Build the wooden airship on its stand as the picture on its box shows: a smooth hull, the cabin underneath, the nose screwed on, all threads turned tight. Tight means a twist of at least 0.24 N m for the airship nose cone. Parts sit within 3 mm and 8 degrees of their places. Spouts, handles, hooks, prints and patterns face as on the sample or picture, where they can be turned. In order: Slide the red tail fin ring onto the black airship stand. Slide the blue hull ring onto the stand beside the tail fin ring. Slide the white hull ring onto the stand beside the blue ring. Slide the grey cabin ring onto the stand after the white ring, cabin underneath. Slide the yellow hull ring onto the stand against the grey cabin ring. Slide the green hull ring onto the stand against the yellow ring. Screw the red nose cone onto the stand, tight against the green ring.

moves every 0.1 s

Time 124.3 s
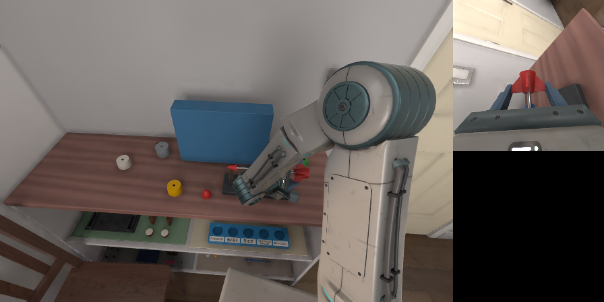C546 R564637358577535553495587451067e550537304 E517546

R487500501500499501500
R482500502498499501500
R478500503494497503500
R476500503489494505500
R478500502486492507500
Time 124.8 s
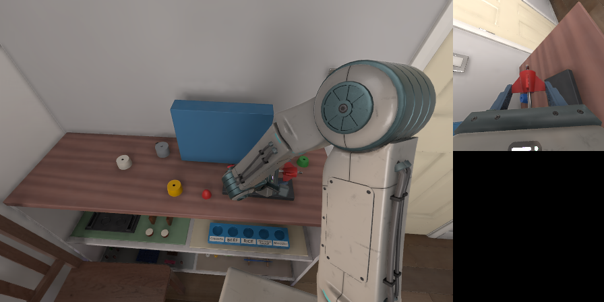C546 R554637360572545553493580441067e548536302 E517546

R480501501485492508509
R482501501485493509500
R482501501486493509500
R482501501486493509500
R482500501485494510500
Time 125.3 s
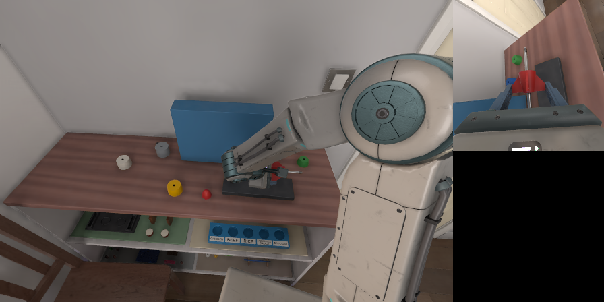C546 R545638360558566547492563423067e551531293 E517546

R482501501485495510500
R482501501485495510500
R482501501485495511500
R482501501486495511500
R482501501486496511500
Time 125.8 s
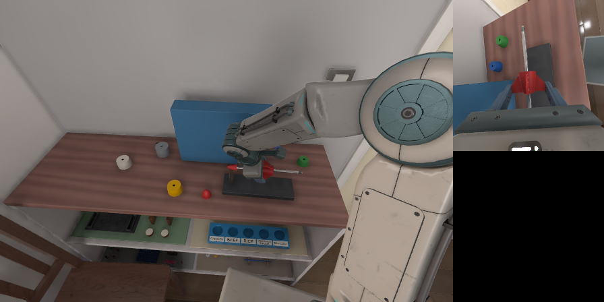C546 R536639360540586531490537408067e555530292 E517546

R481501501485497511500e516508513
R482501501485498511500e518511516
R483501501486498511500e517512518
R481500501487498511500e514512518
R480500501488499510500
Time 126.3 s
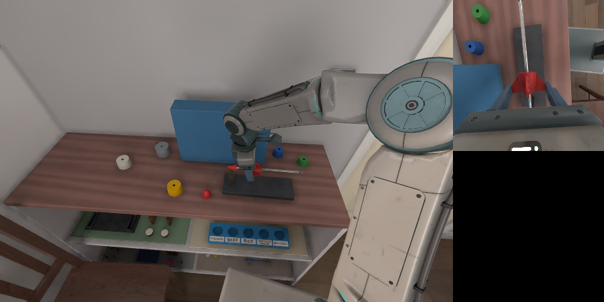C546 R524639361519598505489508401067e563535300 E517546

R480501502492500507500
R482501502496500504500
R487500501
R493500501
R497500500500500500500
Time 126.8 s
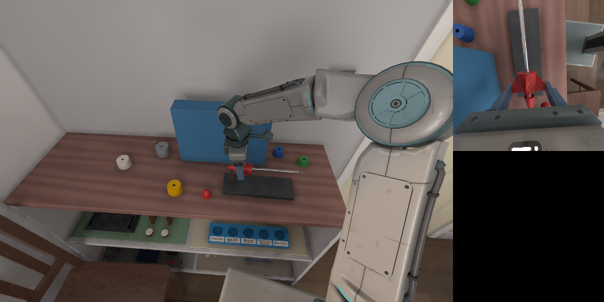C546 R518639362514599500489501401067e563539305 E517546

hold
hold
hold
R501500500500500500514
hold
R500500500
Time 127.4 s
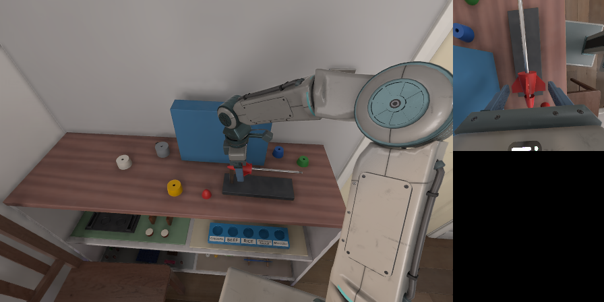C546 R518639361514599499489501401081e563539306 E517546

hold
R499496500
R499489500
R496477501500497500500
R492463502501493501500
R487453504502489502500
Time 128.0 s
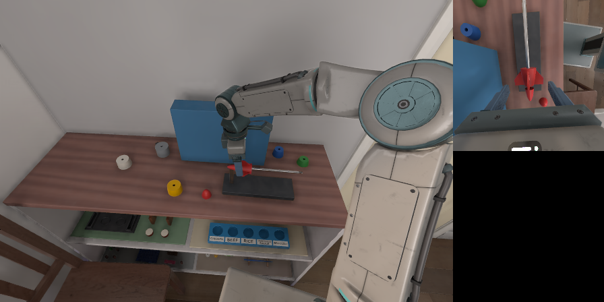C546 R516630362513599501494501400081e563537302 E517546

R484449507502486503500
R483449512502485504500
R484450518502485505500e502501501
R486452523502485505500e503506510
R488456529502486506500
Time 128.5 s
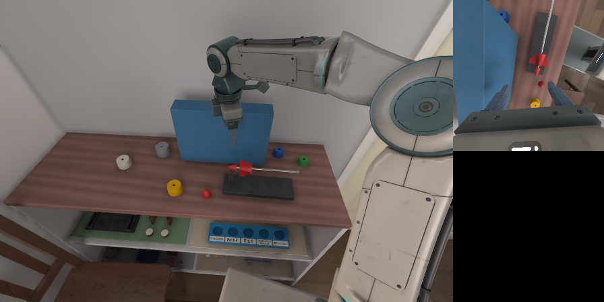C546 R507603369505600507520506402081e562535300 E517546

R489462536502486506500
R490469544503486507500
R491481550503486507500
R492495553504486508500
R493506551504487507500
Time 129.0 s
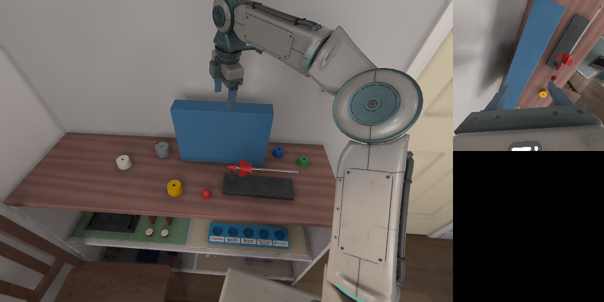C546 R502589392490599511543514411081e559547316 E517546

R494510544504489506500
R494509532503493504500
R495503520502496502500
R497499510
hold
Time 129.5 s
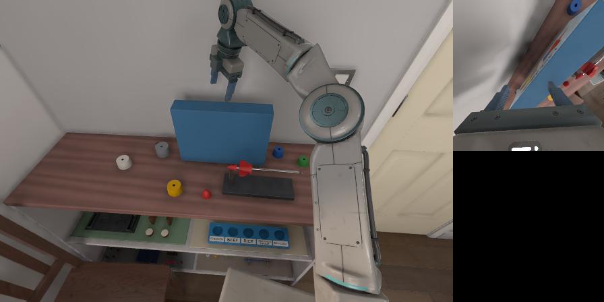C546 R499591406482598513553520418081e552558326 E517546

hold
hold
hold
R506502499500501500500
R514504497499502501500
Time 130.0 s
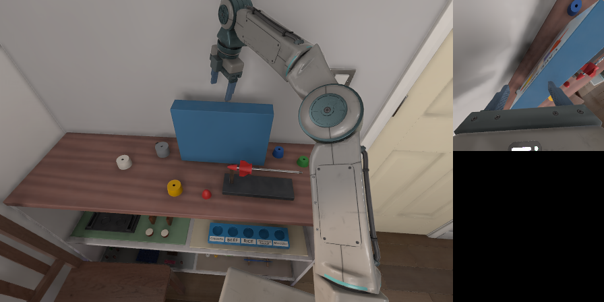C546 R500591407482598513552521417081e553558326 E517546

R526502495498506504500
R536499494497511507500
R543495493496513509500e542492486
R545493493495514510497
R546494494495514510496
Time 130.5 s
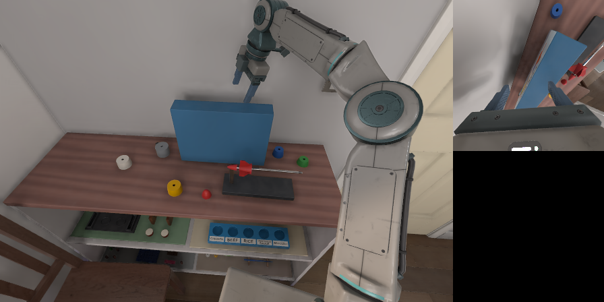C546 R516591404474596512536521409081e571553319 E517546

R546496493496515510497
R545501494496515510500
R544507494497514510497
R540514495497514510500
R537520495497515510497
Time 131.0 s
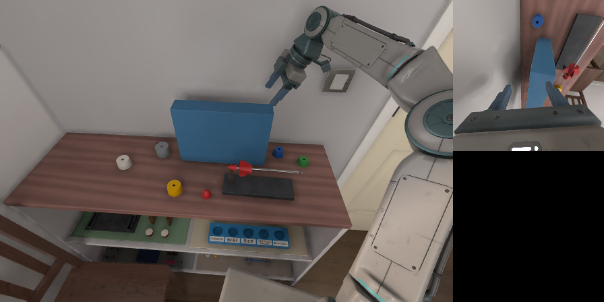C546 R542593401459590515504518402072e590551308 E517546

R532527496498515510500e533506480
R528533496499515509500e532507480
R524538496499515509500
R520541496499516509500
R517543496499516509500
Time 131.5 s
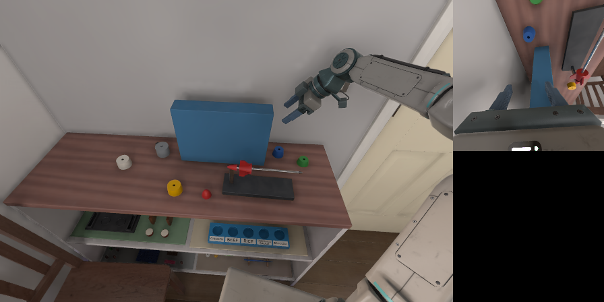C546 R556611399449582526473513405069e606554298 E517546

R514543496499516508500
R511543497499516508500
R509542498499516508500
R507539498499516508500
R506536498499515507500
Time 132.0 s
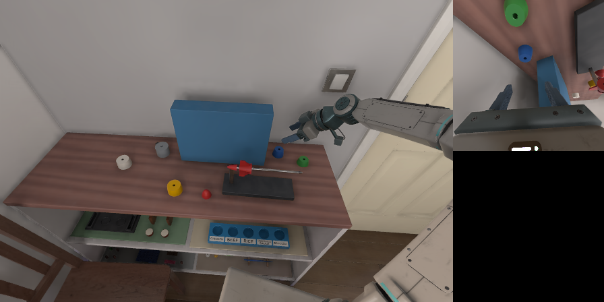C546 R561632398447576538447506415069e615560294 E517546

R503532499499513506500
R501528501500511504500
R500521502500507503500
R498513502
R499506501
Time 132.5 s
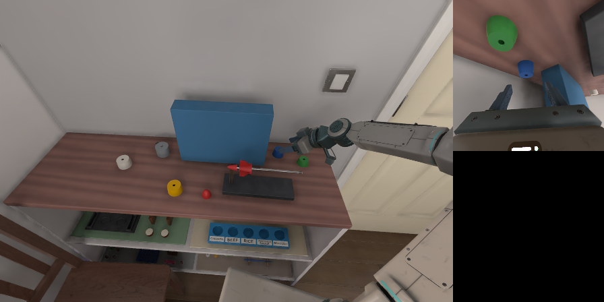C546 R562647398449571548432500427069e618565295 E517546

hold
hold
hold
R500503501
R499507503
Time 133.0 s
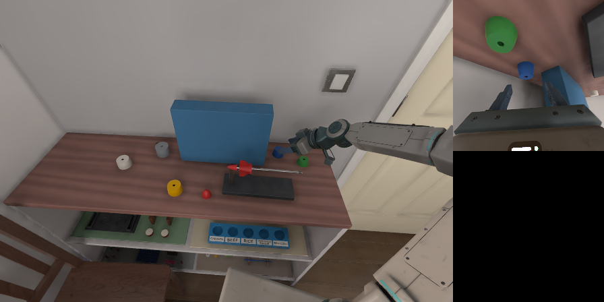C546 R562648398449571548432500427069e618565296 E517546

R497513506
R495518508500501500500
R494521509
R494520508500500500497
R495518506500500500496
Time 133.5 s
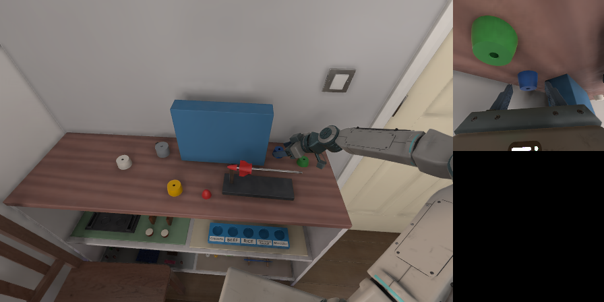C546 R560657402449571548432500427067e617571302 E517546

R496514504
R497509502500500500497
R498505502
R499502501500500500497
hold
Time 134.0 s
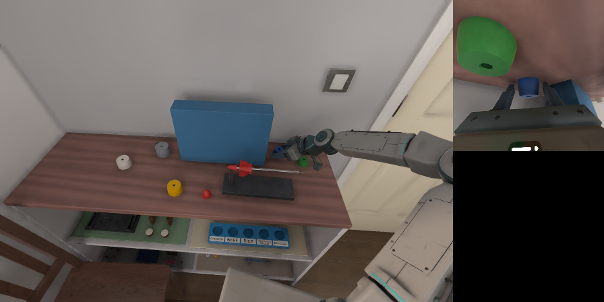C546 R558661403449571548432500427059e617574305 E517546

R500500499500500500497
hold
R500500500500500500497
hold
R500500500500500500497
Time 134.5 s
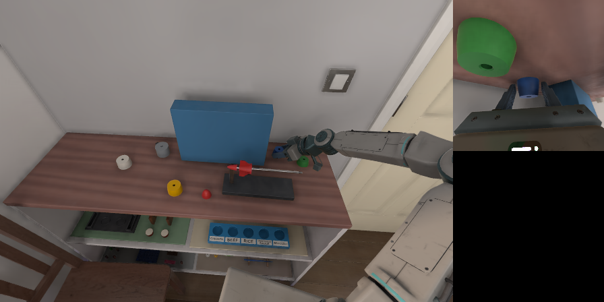C546 R558661403449571548432500427050e617574305 E517546

hold
R500500500500500500497
hold
R499500500500500500497
hold
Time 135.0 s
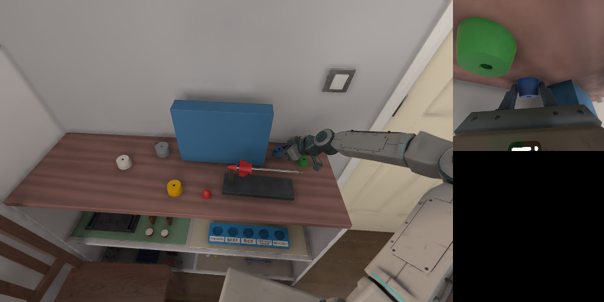C546 R558661403449571548432500427045e617574305 E517546

R500499499
R502496498
R503490497
R506482495500500500497
R509476493500500500496
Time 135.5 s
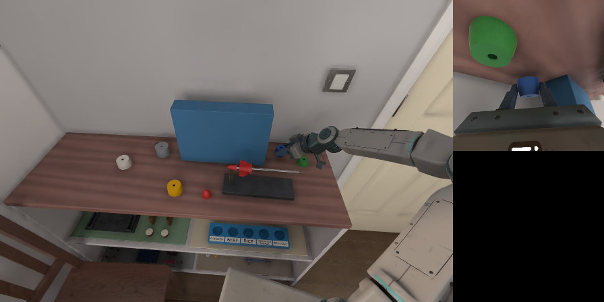C546 R559657402449571548432500427045e617571302 E517546

R509475492500500500508
R507479493
R503488496
hold
hold
hold
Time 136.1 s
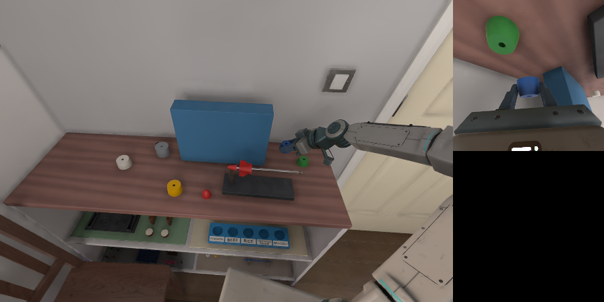C546 R562649399449571548432500427045e618566297 E517546

hold
hold
R502497498500500498500
R503495495500500494500
R504495492498500489500
R506496490497500485500
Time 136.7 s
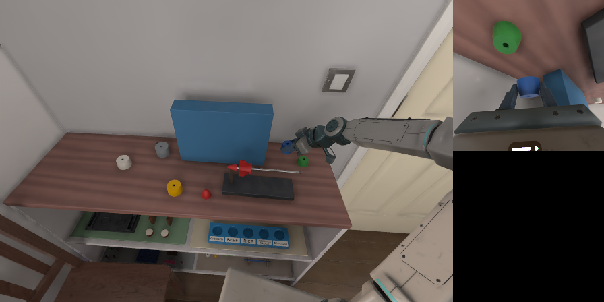C546 R564647397457577547432506427045e613560296 E517546

R508496487497499482500
R509496486497499481500
R509496485496499481500
R509495485496498481500
R510494483496498481500
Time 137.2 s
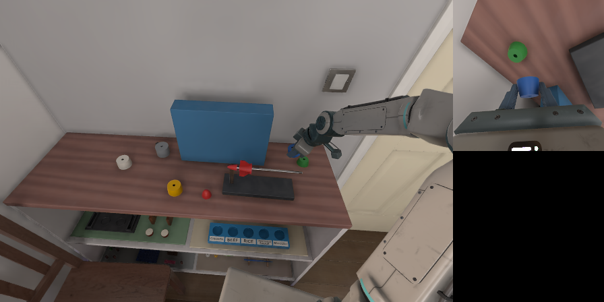C546 R569645389485590541439524424045e591542295 E517546

R510494483496498481500
R510494482495499481500
R510493482496499480500
R509492482496498480500
R508492482496498481500
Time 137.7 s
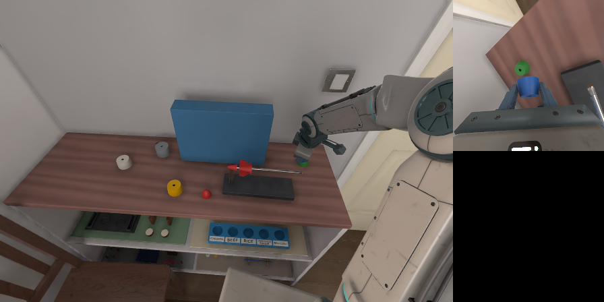C546 R574641380516592535453538420045e570532292 E517546

R508492481496499481500
R508493480496499481500
R506493480496499481500
R505494479497499481500e485496495
R503496478497498481500
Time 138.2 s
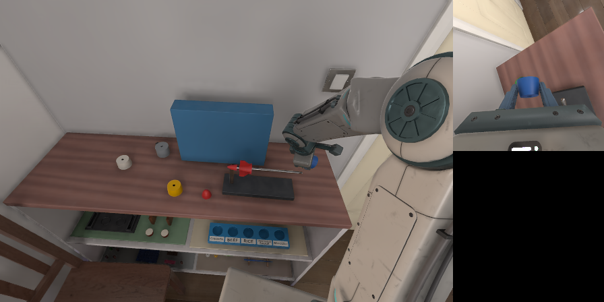C546 R577637369546583530470547417045e558529288 E517546

R502497477497498481500
R500499478497499481500
R498500479498499481500
R495502482498499483500
R493502486498499486500
